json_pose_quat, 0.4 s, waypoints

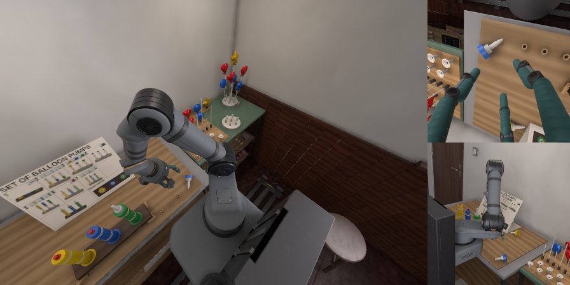R 386 42 149, 9 -30 -95, -80 54 -25, 76. Base. Camera -6 115 848, 45 -44 -78, -70 -71 0
{"arm": {"position": [0.386, 0.042, 0.149], "rotation": [0.027, 0.451, -0.878, 0.156], "gripper": 0.076}, "base": [0.000, 0.000, 0.000]}

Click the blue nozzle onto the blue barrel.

{"arm": {"position": [0.363, -0.034, 0.095], "rotation": [0.000, 0.383, -0.924, -0.001]}, "base": [0.000, 0.000, 0.001]}
